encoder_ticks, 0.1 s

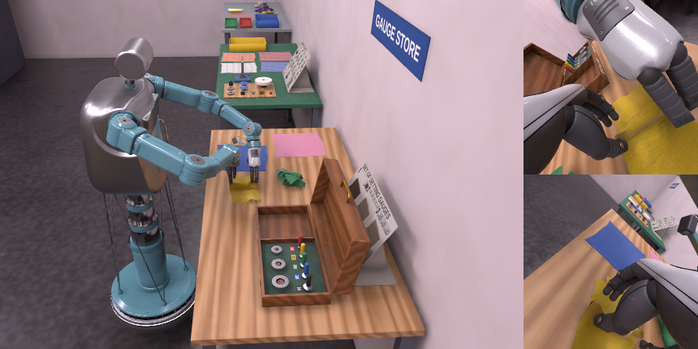R joints 74 28 -94 93 84 -43 -22, 437 -11 66, 0 0 -100, 13 99 0, 33, tips 15 23 124, 23 71 126, 7 71 125. L joints 74 12 -87 57 101 -51 -50, 535 -8 65, 0 0 -100, -12 99 0, 33, tips 15 -23 125, 24 -70 125, 6 -71 126. Torso joints 378. Base. Camera 470 -1682 1143, 5 84 -53, 100 -6 0
2887,2363,984,3101,3003,1562,1802,33,15,23,124,23,71,126,7,71,125,2890,2181,1061,2695,3200,1469,1484,33,15,-23,125,24,-70,125,6,-71,126,378,0,0,2048

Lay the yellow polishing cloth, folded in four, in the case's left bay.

2905,2407,988,3157,2959,1559,1896,33,15,22,125,23,71,126,6,72,125,2918,2235,1037,2781,3178,1497,1587,33,15,-23,125,24,-70,125,6,-71,125,379,0,0,2048
